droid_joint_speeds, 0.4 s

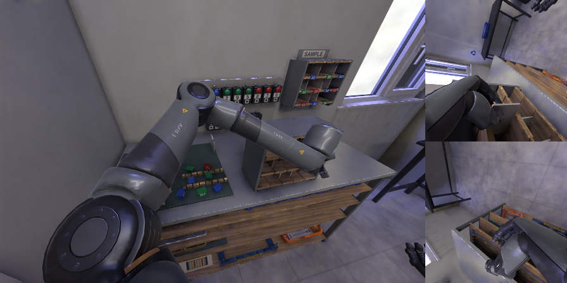R joints 28 73 -55 104 3 -18 -124, 676 -268 76, 86 49 11, 24 -20 -95, 40, tips 17 19 123, 26 75 125, 6 75 125, -15 75 121. L joints 104 53 -106 101 51 -52 44, 697 86 177, 35 44 -82, -79 61 -1, 11, tips 17 -33 123, 25 -61 125, 6 -61 124, -13 -41 60. Torso joints 624. Base. Head 44 33. Camera 115 61 549, 61 58 -54, 69 -72 0

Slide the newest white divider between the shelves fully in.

[0.00, 0.00, 0.00, 0.00, 0.00, 0.00, 0.00, 0.59, 0.000, 0.000, 0.000, 0.000, 0.000, 0.000, 0.000, 0.000, 0.000, 0.000, 0.000, 0.000, 0.02, -0.10, 0.02, 0.09, -0.07, -0.17, 0.12, 0.87, 0.000, 0.000, 0.000, 0.000, 0.000, 0.000, 0.000, 0.000, 0.000, 0.000, 0.000, 0.011, 0.000, 0.000, 0.000, 0.000, 0.00, 0.00]
